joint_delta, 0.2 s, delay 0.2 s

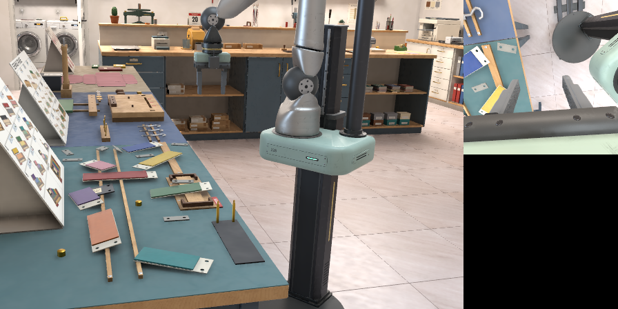R joints 41 -9 -12 136 -3 53 -99, 210 -230 189, -1 0 -100, -76 66 1, 65. Torso joints 530. Camera 1545 837 471, -78 -57 -28, -60 80 4

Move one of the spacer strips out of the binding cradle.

R414610592457532432675500
